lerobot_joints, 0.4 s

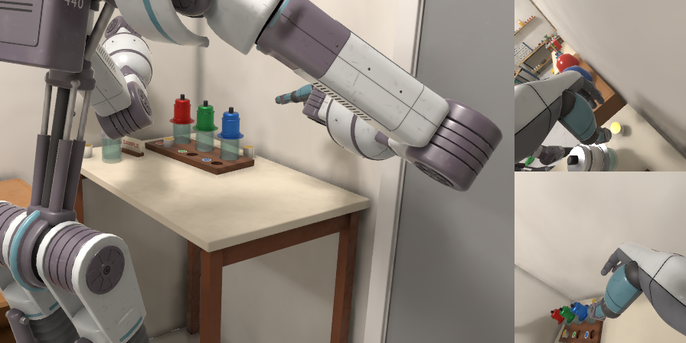R joints 46 52 -59 117 -9 -26 148, 674 -59 260, 33 91 -25, 94 -35 0, 50, tips 21 10 153, 21 106 155, 9 54 93. L joints 54 1 41 80 -67 -115 86, 592 604 147, 0 0 -100, 84 -54 0, 59, tips 21 -18 154, 34 -98 155, 9 -98 154. Torso joints 542. Base. Camera -803 -813 581, 82 48 -30, 51 -86 4
{"right_j1.pos": 46.5, "right_j2.pos": 52.5, "right_j3.pos": -58.5, "right_j4.pos": 117.2, "right_j5.pos": -9.1, "right_j6.pos": -26.0, "right_j7.pos": 147.6, "right_grip.pos": 42, "right_thumb_x.pos": 21.3, "right_thumb_y.pos": 9.9, "right_thumb_z.pos": 153.3, "right_index_x.pos": 21.3, "right_index_y.pos": 106.2, "right_index_z.pos": 154.9, "right_middle_x.pos": 8.5, "right_middle_y.pos": 54.0, "right_middle_z.pos": 92.7, "left_j1.pos": 54.2, "left_j2.pos": 0.8, "left_j3.pos": 40.7, "left_j4.pos": 80.3, "left_j5.pos": -67.3, "left_j6.pos": -115.0, "left_j7.pos": 86.4, "left_grip.pos": 50, "left_thumb_x.pos": 21.0, "left_thumb_y.pos": -17.9, "left_thumb_z.pos": 153.5, "left_index_x.pos": 33.8, "left_index_y.pos": -97.9, "left_index_z.pos": 154.5, "left_middle_x.pos": 9.4, "left_middle_y.pos": -97.6, "left_middle_z.pos": 154.1, "t1.pos": 542.0, "forward.pos": 0.0, "left.pos": 0.0, "turn_left.pos": 0.0}

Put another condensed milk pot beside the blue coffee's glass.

{"right_j1.pos": 46.4, "right_j2.pos": 52.5, "right_j3.pos": -58.5, "right_j4.pos": 117.3, "right_j5.pos": -9.1, "right_j6.pos": -26.0, "right_j7.pos": 147.7, "right_grip.pos": 42, "right_thumb_x.pos": 21.3, "right_thumb_y.pos": 10.0, "right_thumb_z.pos": 153.3, "right_index_x.pos": 21.4, "right_index_y.pos": 106.4, "right_index_z.pos": 154.9, "right_middle_x.pos": 8.5, "right_middle_y.pos": 54.0, "right_middle_z.pos": 92.9, "left_j1.pos": 54.6, "left_j2.pos": -1.2, "left_j3.pos": 46.6, "left_j4.pos": 74.8, "left_j5.pos": -69.1, "left_j6.pos": -109.2, "left_j7.pos": 93.1, "left_grip.pos": 50, "left_thumb_x.pos": 21.1, "left_thumb_y.pos": -17.9, "left_thumb_z.pos": 153.5, "left_index_x.pos": 33.8, "left_index_y.pos": -97.9, "left_index_z.pos": 154.5, "left_middle_x.pos": 9.4, "left_middle_y.pos": -97.6, "left_middle_z.pos": 154.1, "t1.pos": 541.9, "forward.pos": 0.0, "left.pos": -0.1, "turn_left.pos": 0.0}
